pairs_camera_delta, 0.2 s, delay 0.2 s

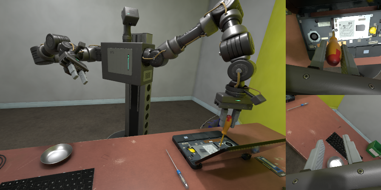R -249 -66 520, 52 68 -52, -40 -34 -85, 36. L 328 113 511, -4 95 32, -100 -7 7, 27. Camera 389, 5 -95 -32

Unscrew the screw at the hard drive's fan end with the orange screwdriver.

R: position x=+0 y=+1 z=-1 | L: position x=+1 y=+4 z=+0 rotation rx=+2.5 ry=-51.7 rz=-16.8 grip=-27
